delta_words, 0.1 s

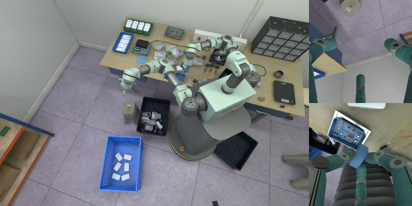R 245 1121 824, 0 100 0, 97 0 -24, 18, tips 0 -20 147, 13 9 145, -13 9 145. L -243 1029 591, -30 94 16, -22 9 -97, 88, tips 0 52 147, 45 -26 147, -45 -26 147. Base. Camera 1275, -2 91 41, 100 2 0

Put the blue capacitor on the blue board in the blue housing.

R left 47 down 27 near 6 tipaway 0 close 15t500507498i497496499m502495498 L right 0 open 1t500500500i500500500m500500500
